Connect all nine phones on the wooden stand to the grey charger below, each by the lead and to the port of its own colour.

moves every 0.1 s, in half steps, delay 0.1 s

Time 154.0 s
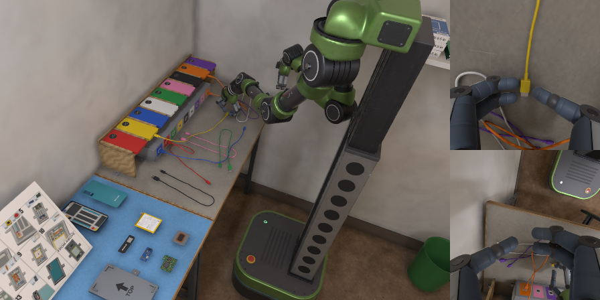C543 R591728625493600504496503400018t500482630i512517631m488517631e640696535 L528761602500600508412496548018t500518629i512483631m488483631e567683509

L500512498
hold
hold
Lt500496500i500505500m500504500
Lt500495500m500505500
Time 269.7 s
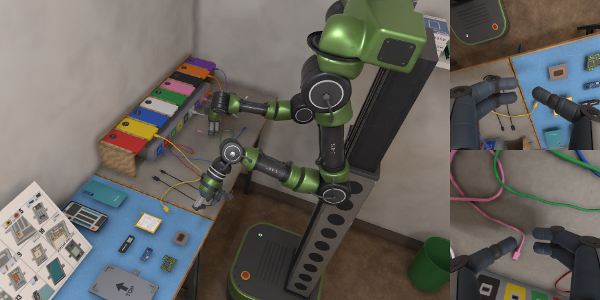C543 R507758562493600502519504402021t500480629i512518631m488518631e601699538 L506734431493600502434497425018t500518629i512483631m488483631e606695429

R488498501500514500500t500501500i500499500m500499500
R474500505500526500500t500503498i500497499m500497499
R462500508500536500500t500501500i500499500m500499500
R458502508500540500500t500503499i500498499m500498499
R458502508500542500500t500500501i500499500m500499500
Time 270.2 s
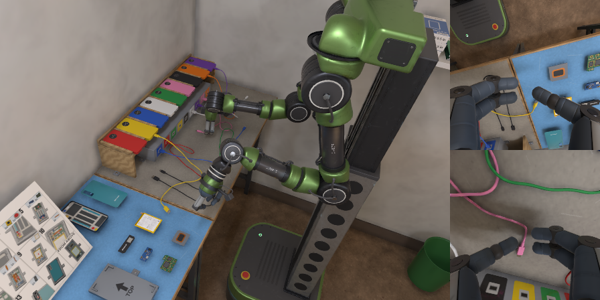C543 R502758563493600503502503400017t500482629i512517630m488517630e592698538 L506734431493600502434497425018t500518629i512483631m488483631e606695429

R460502508500542500500t500502499i500498499m500498499
R462504508500540502500t500500501i500500501m500500501
R466506508500536502500t500502499i500498500m500498500
R476506505500526500500t500500501i500500501m500500501
hold
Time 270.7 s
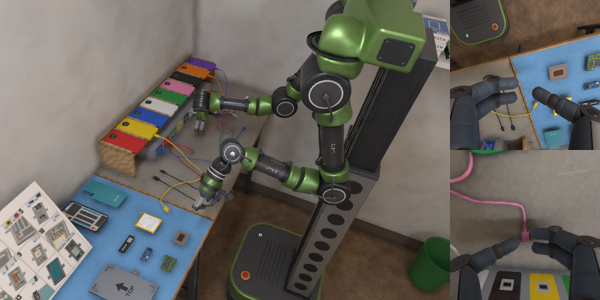C543 R494759564494600505475503403014t500484629i512515630m488515630e579693539 L506734431493600502434497425018t500518629i512483631m488483631e606695429

hold
hold
hold
R504506500500498500500
R504516500
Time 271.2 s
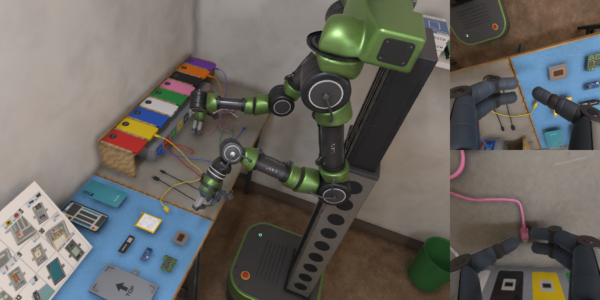C543 R493760564494600505473503404015t500483630i512515631m488516631e577693539 L506733431493600502434497425018t500518629i512483631m488483631e606694429

R504520502
R504518502500498502500
R504512500
hold
hold
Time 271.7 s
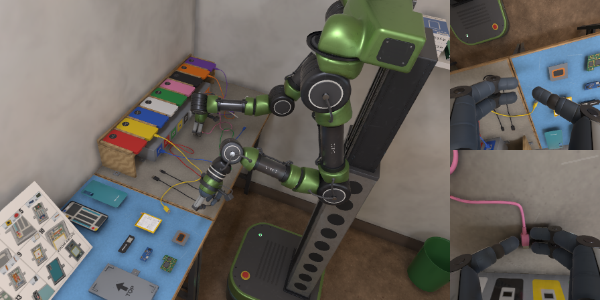C543 R494763565494600505474503403015t500483630i512515631m488516631e578693539 L506734431493600502434497425018t500518629i512483631m488483631e606695429

Rt500504500i500496500m500496500
Rt500505500i500495500m500495500
Rt500505500i500495500m500495500
Rt500505500i500495500m500495500
Rt500504497i500497498m500497498
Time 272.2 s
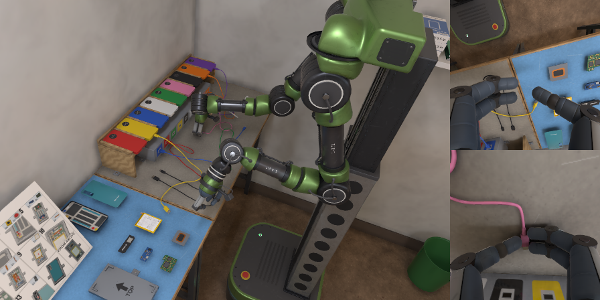C543 R494763565494600505474503403006t500488630i512511631m488511631e578693539 L506734431493600502434497425018t500518629i512483631m488483631e606695429

Rt500503497
Rt500504497i500496497m500496498
Rt500503499i500496499
Rt500504499i500496499
Ri500496498m500496498
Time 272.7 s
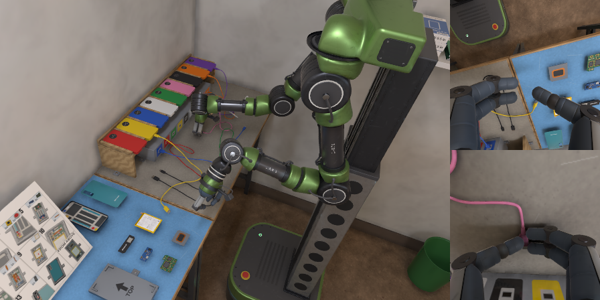C543 R494763564494600505474503403003t500490628i512510631m488510631e578693539 L506734431493600502434497425018t500518629i512483631m488483631e606695429

hold
Rt500505497i500495497m500495497
hold
R502492500
R502476500t500506497i500493497m500493497
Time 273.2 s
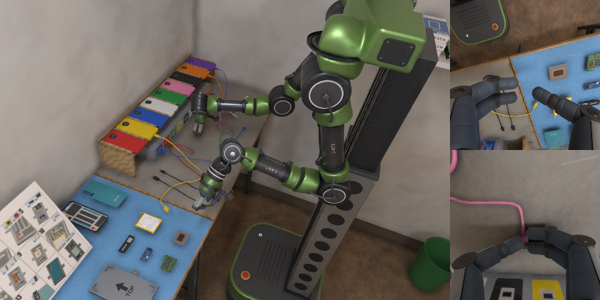C543 R494762565494600505474503403003t500490628i512510631m488510631e578693539 L506734431493600502434497425018t500518629i512483631m488483631e606695429

R504448500
R506420498t500508496i500493496m500493496
R510398496
R514382495t500510494i500492496m500493496
R516372495
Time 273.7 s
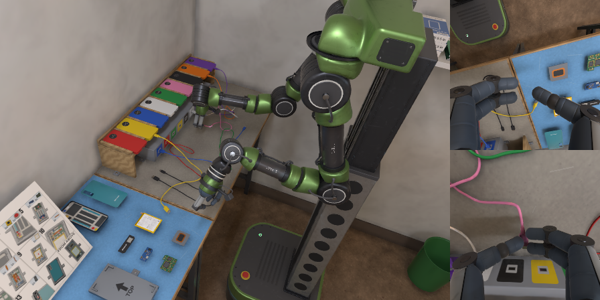C543 R495747564493600505474503403003t500490629i512509631m488509630e580694539 L506734431493600502434497425018t500518629i512483631m488483631e606694429

R516368495t500511492i500492495m500492495
R517380513500502498500
R518406545500506498500
R518438581500510498500t500512492i500491495m500491495
R521468609500512498500t500513491
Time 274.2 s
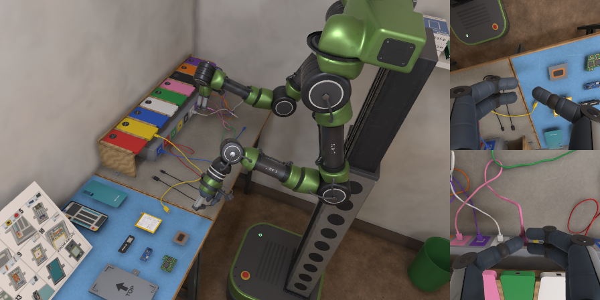C543 R498725569494600505472503404003t500490629i512509631m488509630e579693541 L506734431493600502434497425018t500518629i512483631m488483631e606695429

R520490623500514498500i500490494m500490494
R520508625502514498500t500514490
R501524606502512500500
R468536579t500515489i500489494m500489494
R446538552
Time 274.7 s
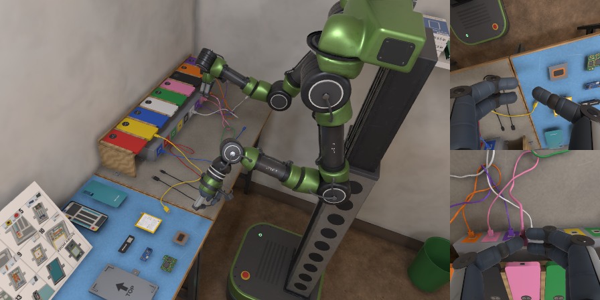C543 R499727592495600506464504407003t500490629i512509631m488509630e576691549 L506733431493600502434497425018t500518629i512483631m488483631e606695429

R438532533t500516488i500488493m500488493
R453522520
hold
Rt500517486i500487492m500487492
R500498500
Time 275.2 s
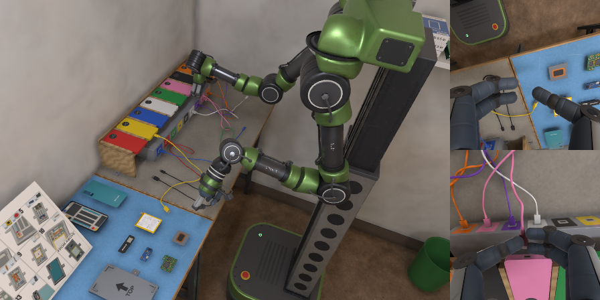C543 R490731597495600506463504407003t500490629i512509631m488509630e568687552 L506734431493600502434497425018t500518629i512483631m488483631e606694429

hold
Rt500518485i500486491m500486491
hold
R492498500t500519484i500485491m500485491
R484498501
